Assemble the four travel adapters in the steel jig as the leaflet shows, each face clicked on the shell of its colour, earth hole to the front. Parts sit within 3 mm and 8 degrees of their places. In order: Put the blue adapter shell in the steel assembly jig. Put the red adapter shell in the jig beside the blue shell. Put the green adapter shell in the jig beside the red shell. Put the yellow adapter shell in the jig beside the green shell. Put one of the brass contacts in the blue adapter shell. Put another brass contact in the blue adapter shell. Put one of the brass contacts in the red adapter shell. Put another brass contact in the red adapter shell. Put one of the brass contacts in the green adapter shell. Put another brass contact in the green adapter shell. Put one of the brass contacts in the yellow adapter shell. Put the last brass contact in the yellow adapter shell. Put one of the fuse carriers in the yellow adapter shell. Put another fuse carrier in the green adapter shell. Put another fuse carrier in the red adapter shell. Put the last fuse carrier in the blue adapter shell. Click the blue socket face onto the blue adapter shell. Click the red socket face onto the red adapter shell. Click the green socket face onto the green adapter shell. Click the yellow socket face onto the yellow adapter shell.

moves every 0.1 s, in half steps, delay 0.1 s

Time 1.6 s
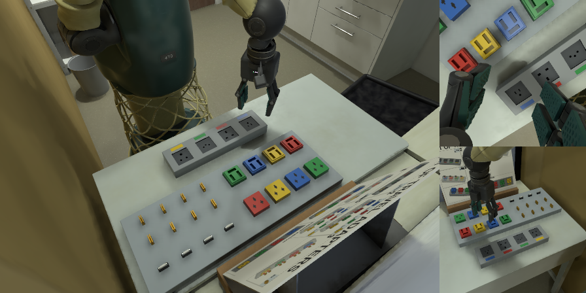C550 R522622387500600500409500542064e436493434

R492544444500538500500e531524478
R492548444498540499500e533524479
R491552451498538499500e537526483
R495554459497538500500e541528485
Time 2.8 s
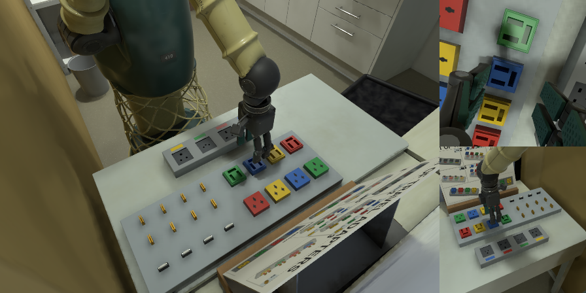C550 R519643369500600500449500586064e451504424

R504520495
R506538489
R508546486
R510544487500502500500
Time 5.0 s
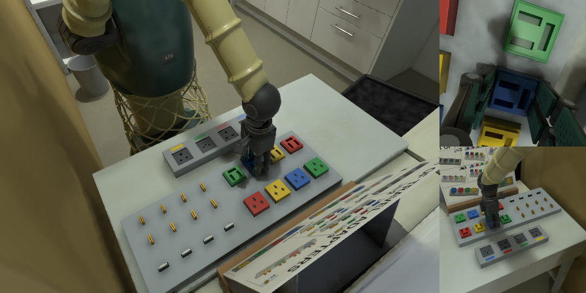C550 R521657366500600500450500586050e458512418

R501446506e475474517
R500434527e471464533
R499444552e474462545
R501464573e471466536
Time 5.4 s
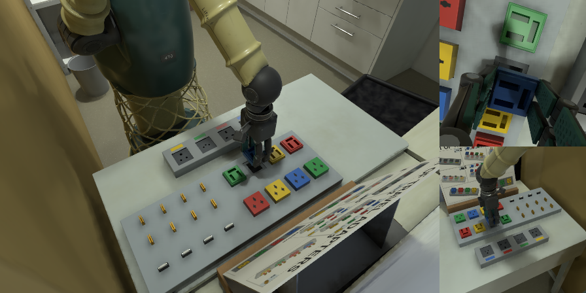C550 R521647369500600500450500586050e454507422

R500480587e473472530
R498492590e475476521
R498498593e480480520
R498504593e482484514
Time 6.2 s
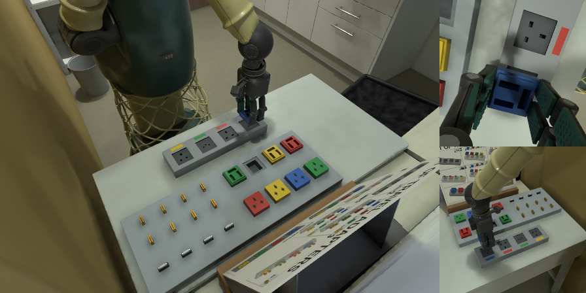C550 R521645405500600500450500586050e446498434

R500514507e506506489
R499508502e505504494
Re501502498
R500500500
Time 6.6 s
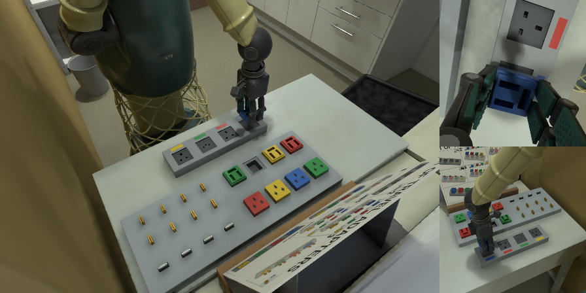C550 R521648407500600500450500586050e447499433

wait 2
R500504500
R500510500
R500512500500498500500
R500510500
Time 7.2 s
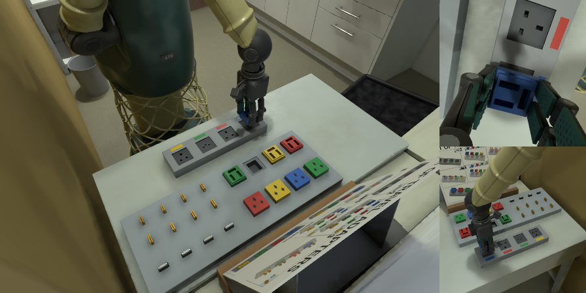C550 R521649407500600500450500586050e448499432

R497510500
R499510502
R500510500
R501510498
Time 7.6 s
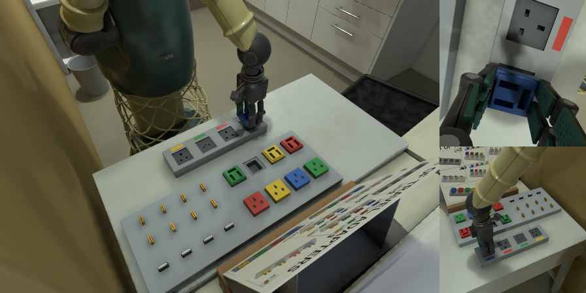C550 R521651407500600500449500586050e449500432

R500512500
R500512500
R500512500
R500510500
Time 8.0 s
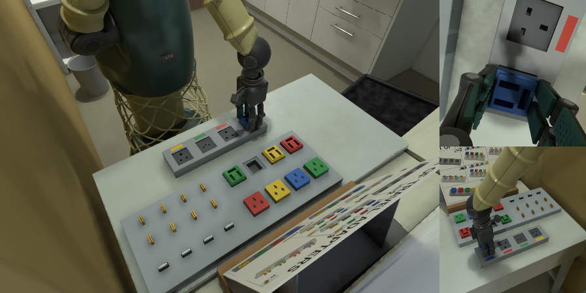C550 R521654407500600500449500586050e451501431

R499510502
R499510502
R500508500
hold
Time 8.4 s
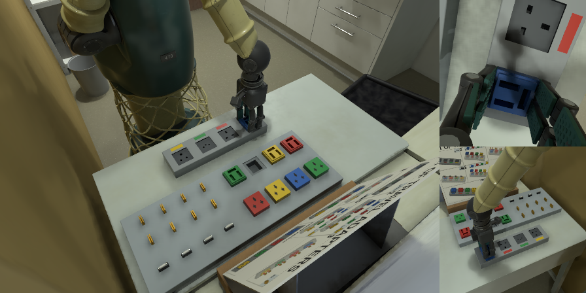C550 R521656407500600500449500586050e453502431

hold
R500500500
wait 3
R500500500500500500515
R500500500500500500514
hold
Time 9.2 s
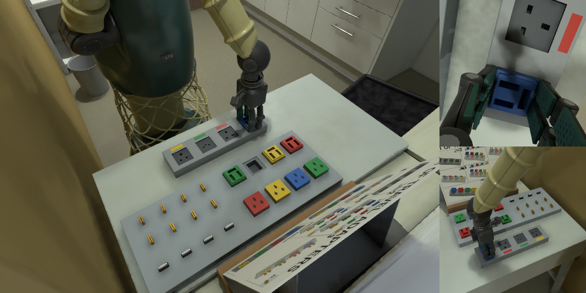C550 R520656407500600500449500586054e453502431

hold
hold
hold
R500486500
R504472498
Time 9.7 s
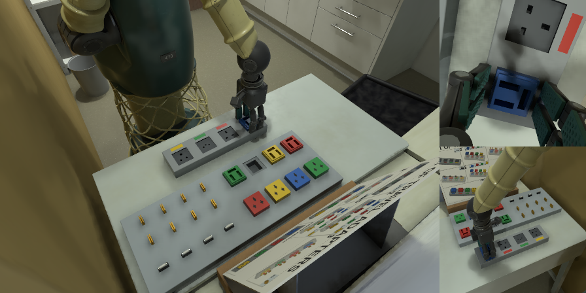C550 R520656407500600500449500586064e453502431

R521470485
R540478470
R556490457
R566494452e531530471
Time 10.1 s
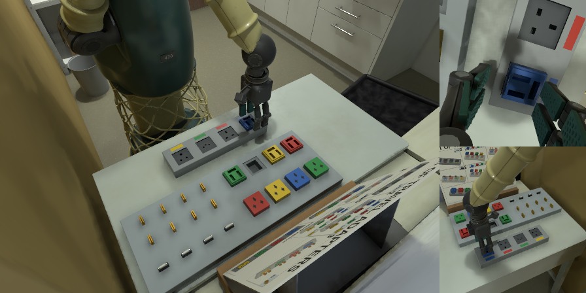C550 R525650404500600500449500586064e452502431

R568498448e530536463
R569500447e523542445
R568504448e523544445
R564506450e530542460
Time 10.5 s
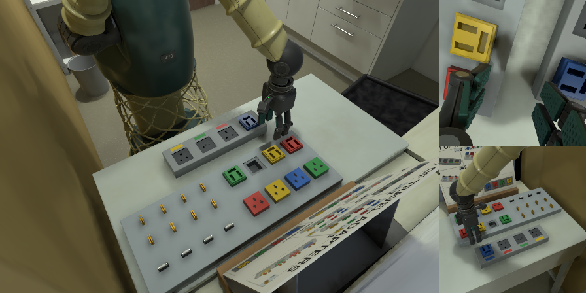C550 R539650393499600501449499586064e458510422

R553510462e531538475
R536514475e525528486
R518510486e515516493
Re503504500
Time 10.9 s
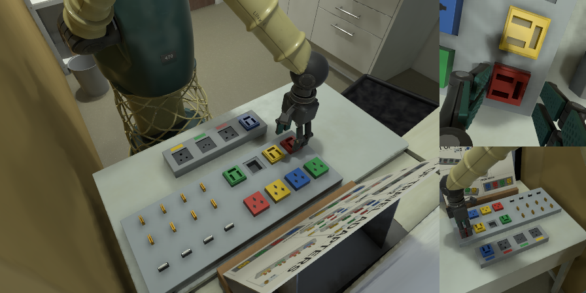C550 R551652384499600501449499586064e464518415

R500498500498502499500
hold
hold
R499516502
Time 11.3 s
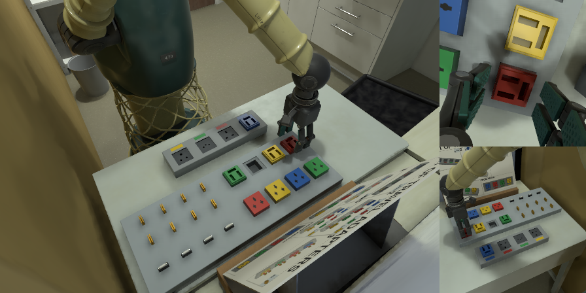C550 R551652383500600500450500586064e464519415

R499530502
R499526502
R500514500
hold
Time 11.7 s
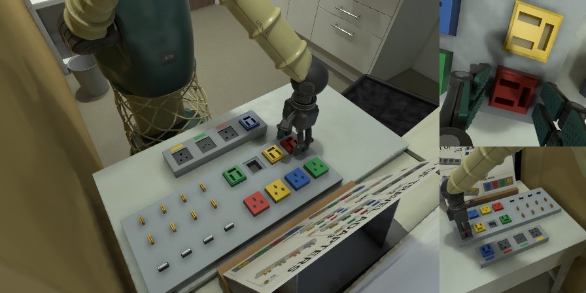C550 R551657383500600500450500586064e466520415

hold
R502500501500500500460
R502500501500500500460
R500500500500500500460
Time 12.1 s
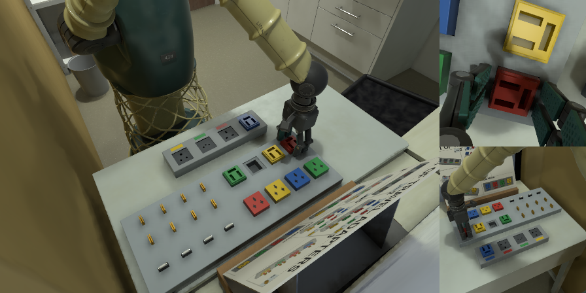C550 R551657383500600500450500586058e466521415

R500500500500500500490
R500500500500500500490
R500500500500500500490
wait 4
R499472502e487486500
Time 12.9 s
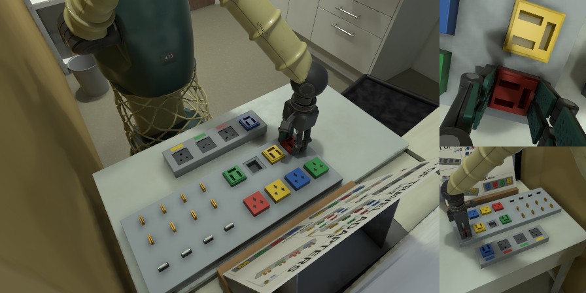C550 R551657383500600500450500586050e466521415

R493446502e472470507
R466436509e455454514
R434444518e440444518
R411462523e431440519
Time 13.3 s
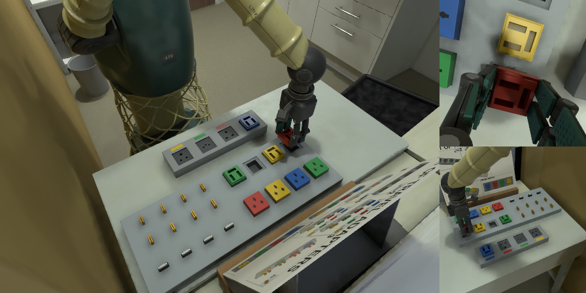C550 R546647385500600500450500586050e461515416

R397482528e433446517
R393496530e434452516
R394500529e437458515
R394504529e439462515
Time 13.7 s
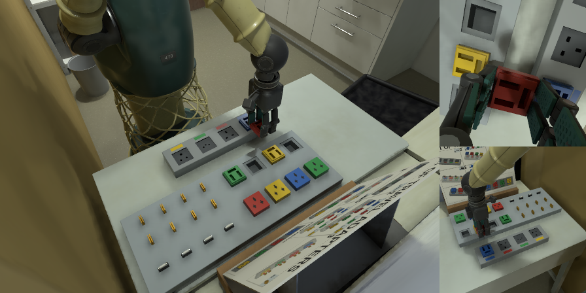C550 R525644391501600500450501586050e446503421

R399508530e445468514
R419516522e464480508
R442524514e483492503
R471524509e500502497
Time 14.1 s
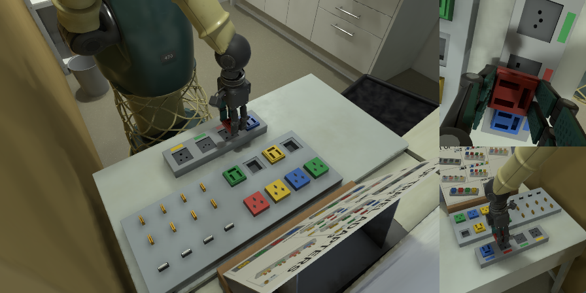C550 R505646396501600500450500586050e435496424

R492516504e507504498
R500508500e507504498
Re503502500
hold
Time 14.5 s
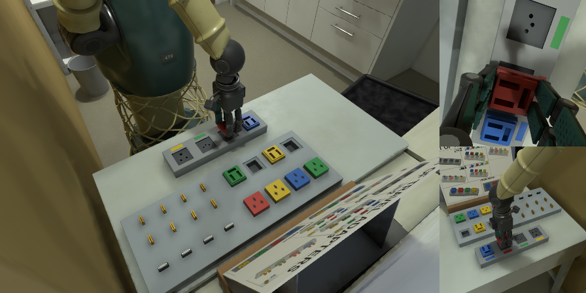C550 R503649397500600500450500586050e435496423

hold
hold
R500502500
R500506500
R500510500
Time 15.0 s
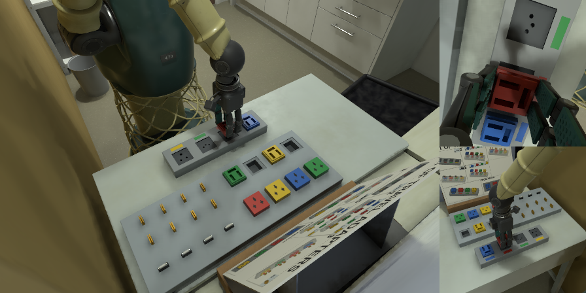C550 R503650397500600500450500586050e435496423

R500512500
R500510500
R500510500
R500510500
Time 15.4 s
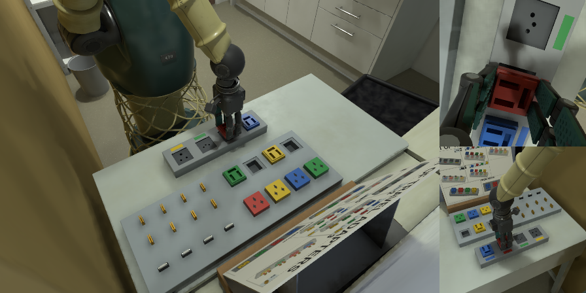C550 R503652397500600500450500586050e437498422

R500512500
R500510500
R500510500
R500510500
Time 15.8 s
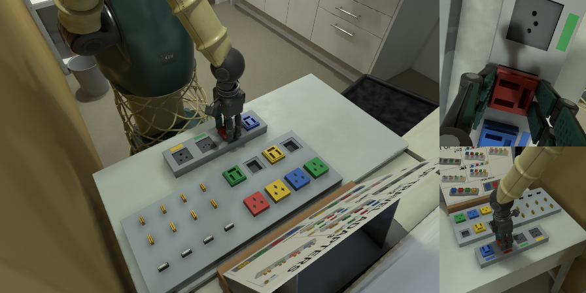C550 R503654397500600500450500586050e439499422

R500512500
R500508500
hold
hold
R502502501500498500515
